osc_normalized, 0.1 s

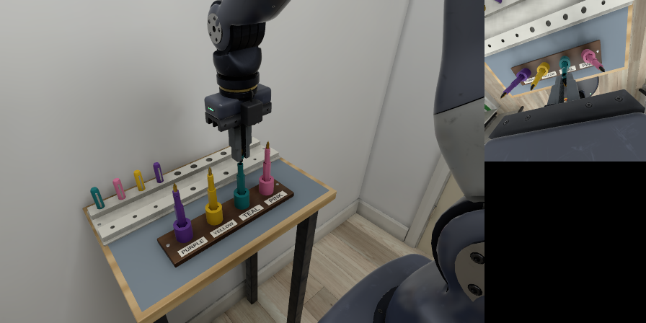R 461 -23 128, 0 0 -100, 0 -100 0, 9. Base. Camera 81 258 434, 66 -49 -57, -61 -79 -3

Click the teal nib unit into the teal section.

[0.001, 0.001, -0.011, 0.000, 0.000, 0.000, 0.99, 0.000, 0.000, 0.000]
